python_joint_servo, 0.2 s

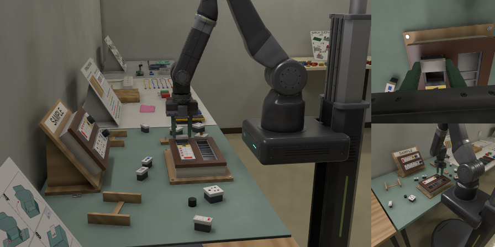R joints 4 42 115 0 23 86, 399 -88 88, 0 0 -100, -100 1 0, 44. Torso joints 506. Base. Camera 552 1292 544, -11 -95 -29, -99 12 -1
arm.servo_j([0.069, 0.724, 2.010, 0.006, 0.406, 1.501])
arm.gripper.move(0.044)
torso.move(0.506)
base.move(0.000, 0.000, 0.000)

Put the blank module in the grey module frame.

arm.servo_j([0.070, 0.764, 2.010, 0.008, 0.368, 1.499])
arm.gripper.move(0.034)
